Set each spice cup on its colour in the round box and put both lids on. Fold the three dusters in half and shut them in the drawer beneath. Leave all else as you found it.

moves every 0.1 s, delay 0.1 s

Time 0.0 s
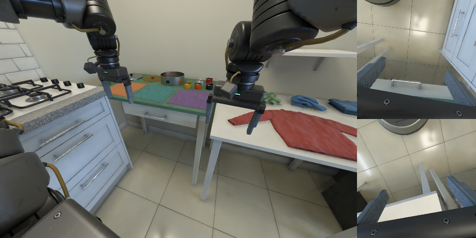C535 R536560323500600500410500543110e558479254 L438558365500600500410500544110e406487310 E525535

hold
R500498500 L500498500
R500493500e500494500 L500493500e500494500
R500487500e500486500 L500487500e499487500
R500481499e501480500 L501480499e499480500
R501476499e500478499 L500476499e501477499
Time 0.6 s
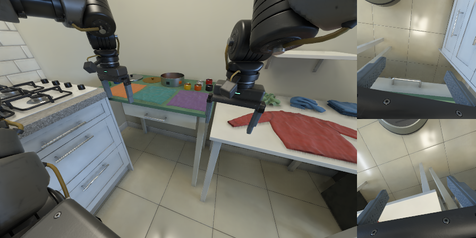C535 R536560323500600500410500543110e558480254 L438557365500600500410500544110e407487309 E525535

R501473500e499477498 L500473500e503476498
R500475500e499478499 L500475500e502477499
R500478500e500478500 L500478500e501478500
R500479500e500479500 L500479500e500479500
R500479500e500479500 L500479500e500479500
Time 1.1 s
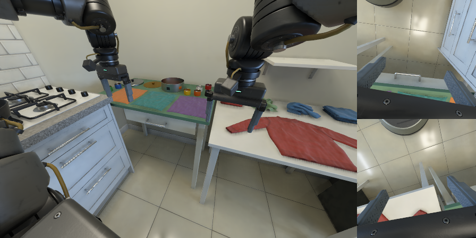C535 R536559322500600500410500543110e558480254 L438556365500600500410500544110e407487309 E525535

R500478500e500479500 L501478500e500479500
R500478500e500479500 L500478500e500479500
R500480500e500479501 L500480500e499479500
R500480500e500479500 L500480500e499479500
R500479500e500478500 L500479500e500479500
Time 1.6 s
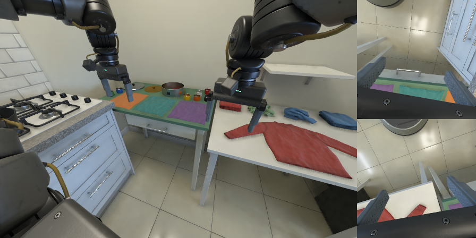C535 R536559323500600500410500543110e558480254 L438556365500600500410500544110e407487309 E525535

R500478500e500479500 L500478500e500479500
R500479499e501479500 L500479499e500479500
R500481499e501479501 L500480499e499479500
R501485500e501480502 L500485500e497482502
R500491500e501486502 L500491500e497488502
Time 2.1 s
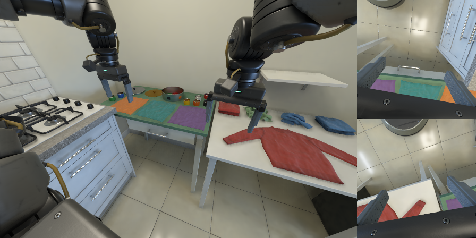C535 R536559322500600500410500543110e558480254 L438556365500600500410500544110e407487309 E525535

R500497500
hold
L501499500
hold
hold
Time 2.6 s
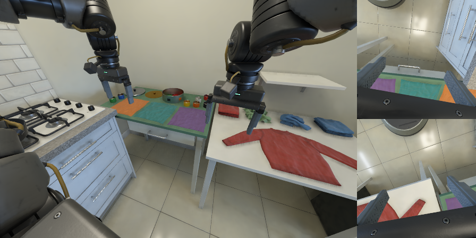C535 R536560323500600500410500543110e558479254 L438558365500600500410500544110e406486309 E525535

E500507
E500528
E500557
E500579
E500582
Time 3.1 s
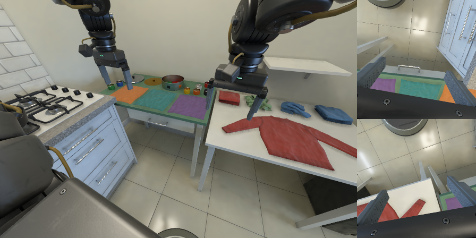C543 R536557323500600500410500543110e558476255 L438555366500600500410500544110e406484310 E525542

E500561
hold
hold
hold
hold
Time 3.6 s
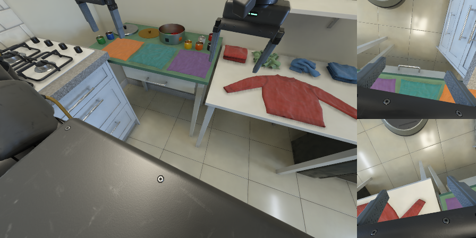C557 R536552326500600500410500543110e558471258 L438550369500600500410500544110e406478313 E525557

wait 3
E506489
E521464
E542430
E562397
E575375
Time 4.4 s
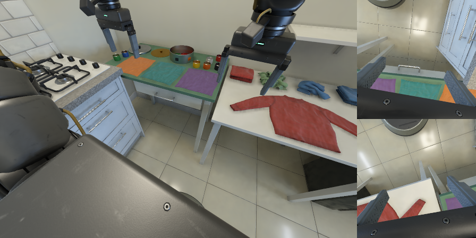C544 R549557318500600500417500555110e561476247 L457554373500600500417500556110e418483322 E533544

E578369
E572380
E556406
E535442
hold
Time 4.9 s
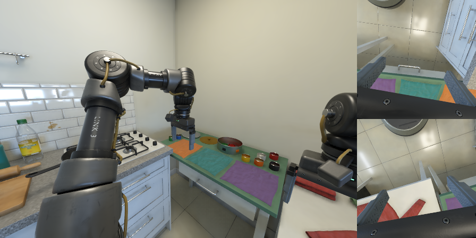C513 R575569295500600500439500579110e563488224 L507566377500600500440500580110e453495342 E552512

hold
hold
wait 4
L499499500
L497499501500499499500
L494498502500498498500
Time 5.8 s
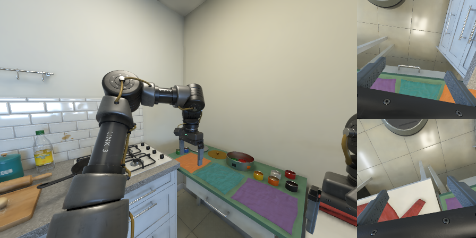C509 R577570292500600500442500582110e563489222 L512567377500600500443500582110e457496344 E554509

L491497502500498498500
L488496503499497497500
L486495504499496496500
L483495504499495494500
L481496504499494494500e471505498
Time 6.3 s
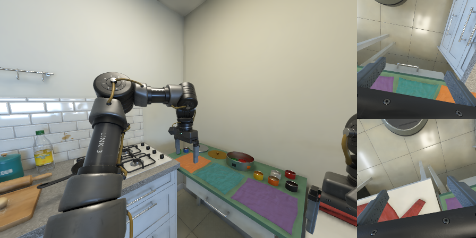C509 R577570292500600500442500582110e563489222 L507566379505600499439504579110e450498344 E554509

L479497504498494493500e469507497
L478498503497494492500e467511498
L478500502497494492500e465515500
L478502502497494491500e463518501
L478504501496494490500e462522501
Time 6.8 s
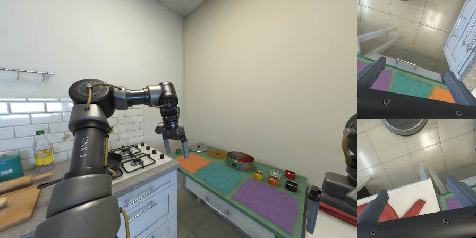C509 R577570292500600500442500582110e563489222 L497565381519598496432516572110e433503344 E554509

L480506499495495489500e463526502
L483508498494495489500e465530503
L487511497493496488500e467534505
L492513495493498488500e470538506
L497514493493499488500e474541508
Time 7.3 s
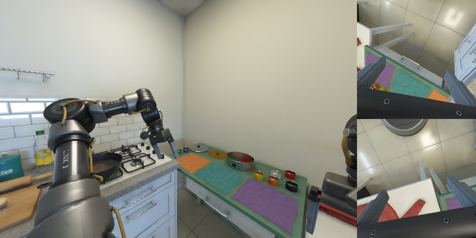C509 R577570292500600500442500582110e563489222 L487569380541590488432539562110e411522346 E554509

L502515492492500488500e479544510
L508514490492502488500e484545512
L514513488492504487500
L520511486493505488500
L525509484493507489500e505543519
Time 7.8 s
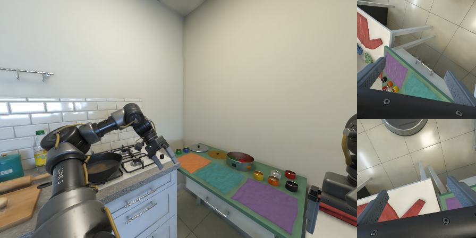C509 R577570292500600500442500582110e563489222 L489576376558578476444560557110e404541351 E554509

L530507482494509489500e512544522
L534508481493510490500e519542524
L539512482492511492500e529536526
L544517482492512495500e538532528
L549521481492513498500e546526528
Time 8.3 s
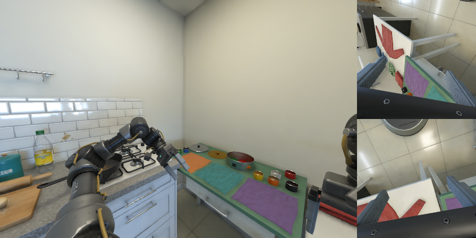C509 R577570292500600500442500582110e563489222 L505581367566562457465575556110e412563363 E554509

L551520478494514500500e551516526
L552515474497514502500e556507525
L548513472499514504500e557499521
L545511470501514505500e557491516
L541509471504513506500e556484511
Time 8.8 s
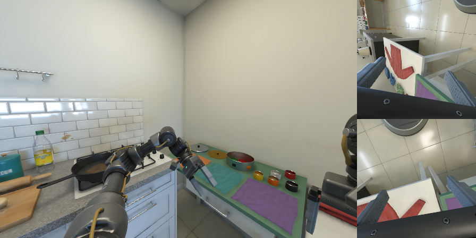C509 R577570292500600500442500582110e563489222 L531590354551558437478580556110e440570376 E554509

L537508472507512507500e555476506
L532507476509511507500e549469502
L526505480511510508500e547464497
L522504484513509508500e544462493
L518504489514507508500e539460489
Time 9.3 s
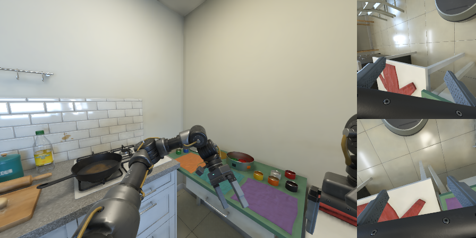C509 R577570292500600500442500582110e563489222 L550594341529571436482569570110e467557378 E554509

L515502495515505508500e535459486
L512500500516504508500e531458483
L509498504516503507500e526458480
L506496508516501507500e521461479
L504493512516500506500e518463478
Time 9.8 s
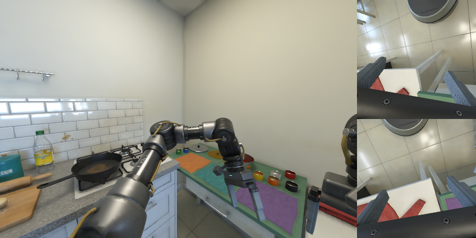C509 R577570292500600500442500582110e563489222 L557595339512589456482545587110e485536370 E554509

L502492513515500505500e514465477
L500491514515499504500e511467477
L500489515514498504500e509470478
L499488515513498503500e508474479
L499489514511499503500e506479481
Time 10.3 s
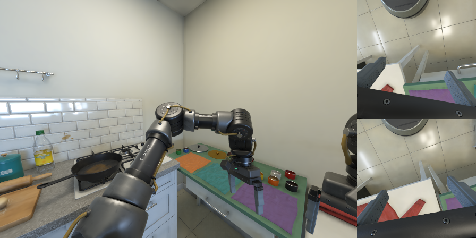C509 R577570292500600500442500582110e563489222 L558591346504598482477518596110e492518359 E554509

L498489512509499502500e504482484
L498490510507498502500e503485487
L498492508506498501500e502488489
L499494506505499501500
L499497503
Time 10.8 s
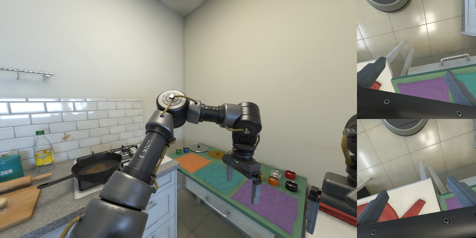C509 R577570292500600500442500582110e563489222 L557585352500600497474503597110e494509351 E554509

hold
hold
hold
L500499500 B500500502
B500500510
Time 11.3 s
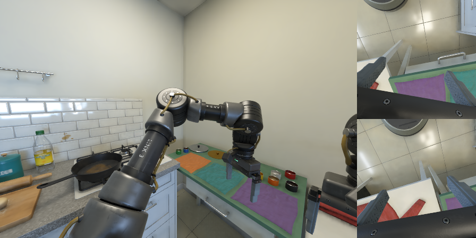C509 R577570292500600500442500582110e563489222 L557585353500600500474500597110e494508350 E554509

B500500521
R499500501 L499500501 B500500533
B500500544
L498500501 B500500553
L498500500 B500500560
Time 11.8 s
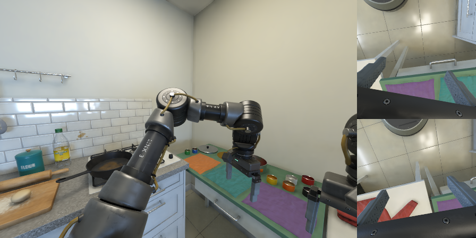C509 R577570292500600500442500582110e563489224 L557584353500600500474500597110e491508350 E554509

R499500500 B500500567
B500500573
B500500578
L499500501500499500500 B500500581
B500500582
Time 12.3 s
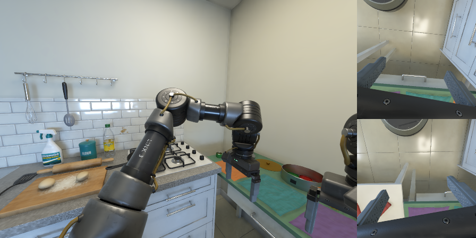C509 R577570292500600500442500582110e563489222 L557584353500600500474500597110e494508350 E554509

B500500580
B500500578
B500500576
B500500571
B500500563
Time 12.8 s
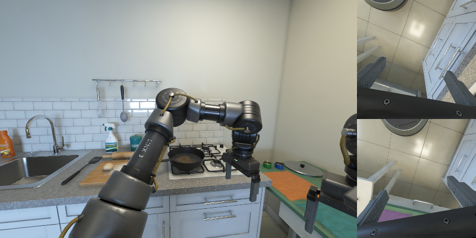C509 R577570292500600500442500582110e563489224 L557585353500600500473500596110e491508350 E554509

B500500554
L501499498 B500500546
B500500536
L501500499 B500500525
R501500499 L501500499 B500500514
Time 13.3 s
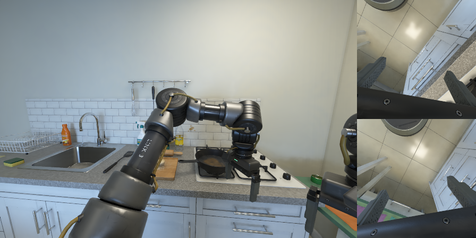C509 R577570292500600500442500582110e563489222 L557584353500600500473500596110e494508350 E554509

R501500498 L502500499500501500500 B501500504
B506500498
B514500495
R502500501 B523500493
B531500491
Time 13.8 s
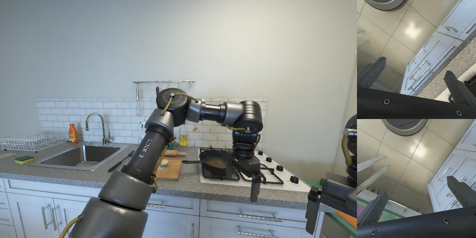C509 R577570292500600500442500582110e564489222 L557584353500600500474500597110e495508351 E554509

B538500488
B545499486
B552499484
R502501500 B557499484
B562499484
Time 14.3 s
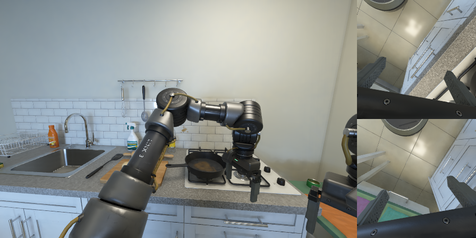C509 R577570292500600500442500582110e564489222 L557584353500600500474500597110e495508350 E554509

B566499481
B569499480
L501500499 B571499479
R501500499 B573499479
B572498479
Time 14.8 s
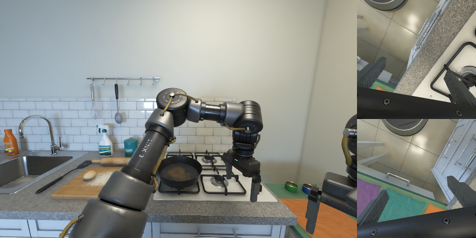C509 R577570292500600500442500582110e564489222 L557584353500600500474500597110e495508350 E554509

B573498479
B571499481
B568499482
B565499480
L500499499 B561499482
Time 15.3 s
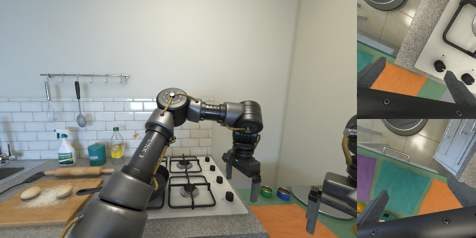C509 R577570292500600500442500582110e563489222 L557585353500600500474500597110e494508350 E554509

L500499499 B556499484
B551499485
B544499488
B537499490
B529499492
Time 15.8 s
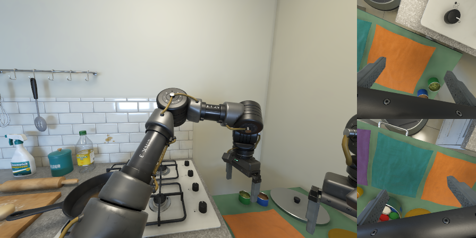C509 R577571292500600500442500582110e563489222 L557585353500600500474500597110e494508349 E554509

B522500495
B514500498
B506500498
L498499499
hold
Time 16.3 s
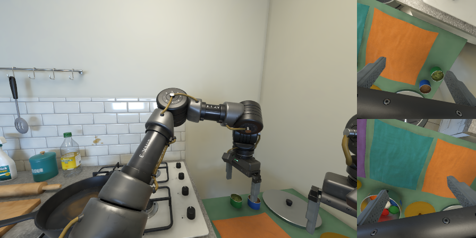C509 R577571292500600500442500582110e563489221 L557585353500600500474500597110e494508349 E554509

R499499499
hold
hold
hold
hold
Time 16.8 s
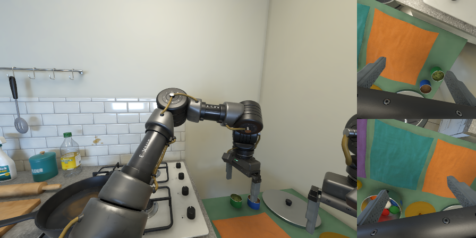C509 R577570292500600500442500582110e563489222 L557585353500600500474500597110e494508350 E554509

E499500
E487505
E462516
E428530
E396543
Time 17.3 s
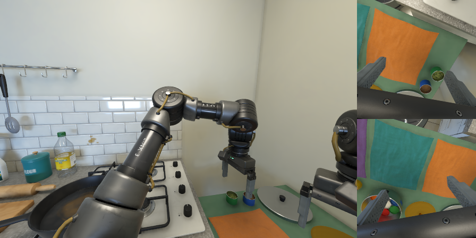C511 R572570298500600500436500577110e564488227 L547584357500600500466500594110e484507349 E550511

E369554
E353561
E349563
E357560
E378551
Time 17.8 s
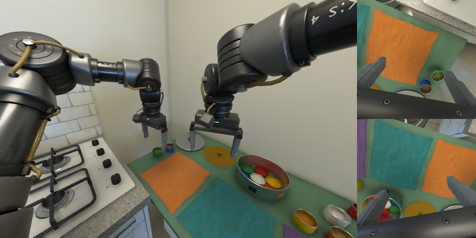C526 R517564328500600500403500524110e552483265 L462578361500600500417500556110e416501317 E514526

E407539
E443524
hold
hold
hold
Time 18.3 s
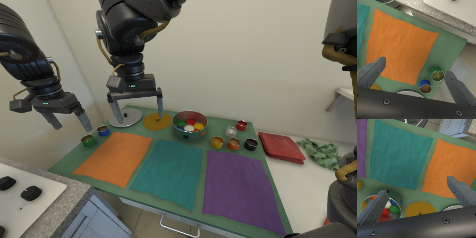C537 R469559326500600500403500477110e529478287 L405574330500600500401500512110e384497271 E486537

hold
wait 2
R506501503500502500500
R513503506500504500500
R521506510500506500500
R528507514500507500500
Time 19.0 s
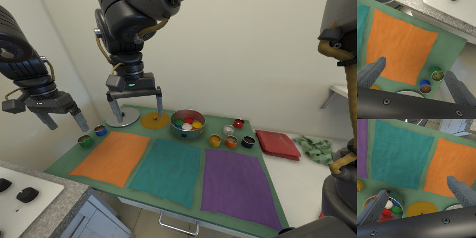C538 R470560327500600500402500479110e530478288 L404574329500600500401500511110e384497269 E486537

R534509517500509500500
R538510519500511500500e529500517
R540510519500511500500e532504522
R541510520500511500500e533506522
R541510520500511500500e533508522
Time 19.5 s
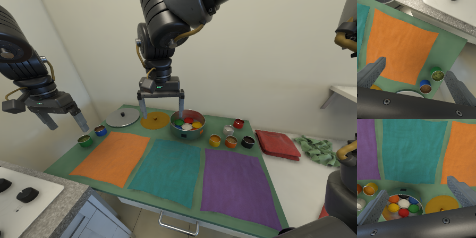C538 R488565335500600500400500495110e543478295 L404574329500600500401500511110e384497269 E486537

R540510520500511499500e531508519
R536509518500510499500e528510518
R532509515501509499500e525509514
R524506512501507500500
R517504508500505500500e513505507
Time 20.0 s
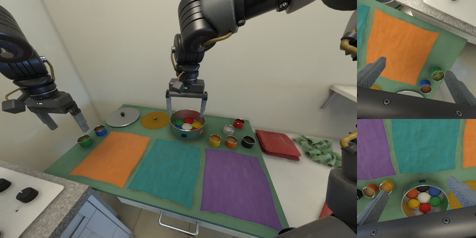C538 R509570345500600500401500515110e561483306 L404573329500600500401500511110e384497269 E486537

R508502504e506504505
R502501501500501499500e502502502
hold
hold
R507502501500503500469
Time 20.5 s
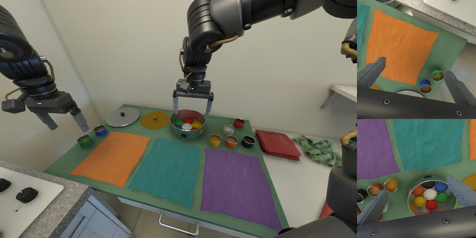C538 R512571347500600500402500519110e563484307 L404573329500600500401500511110e384497269 E486537

R517505503500506500500e516505506
R529510506500510500500e528511511
R536513507500513500500e535515513
R540515508500515500500e540520514
R541514508500515500500e540522513
